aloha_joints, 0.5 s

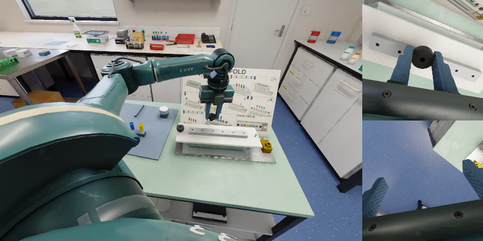R joints 151 25 -119 87 -38 97 -130, 397 -126 443, 0 0 -100, 0 100 0, 110. L joints 82 57 -77 94 -94 97 86, 486 318 152, 0 0 -100, 77 -64 0, 28. Torso joints 475. Base. Head 47 40. Camera 87 63 512, 52 56 -64, 74 -68 0
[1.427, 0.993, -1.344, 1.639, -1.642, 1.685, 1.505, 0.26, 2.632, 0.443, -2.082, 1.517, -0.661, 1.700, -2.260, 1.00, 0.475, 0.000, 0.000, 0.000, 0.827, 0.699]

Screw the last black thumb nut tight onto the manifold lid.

[1.472, 0.564, -1.371, 1.295, -1.688, 1.692, 2.518, 0.00, 2.631, 0.445, -2.083, 1.521, -0.662, 1.697, -2.260, 1.00, 0.476, 0.000, 0.000, 0.000, 0.825, 0.699]
